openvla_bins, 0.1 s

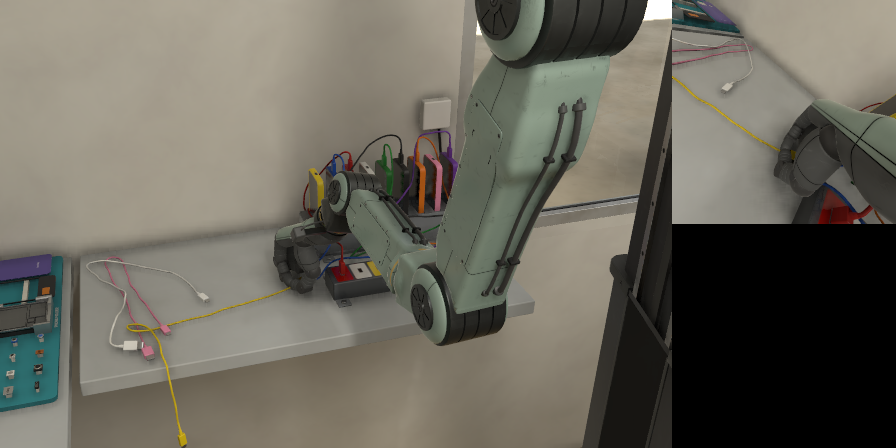R -77 118 1409, -9 91 40, -57 -38 73, 0, tips 23 48 127, 25 62 129, 8 53 80, -14 49 72. Camera 1612, -1 -88 -47

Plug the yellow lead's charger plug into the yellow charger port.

128 128 128 128 128 128 0 128 128 128 128 128 128 128 128 127 128 128 128
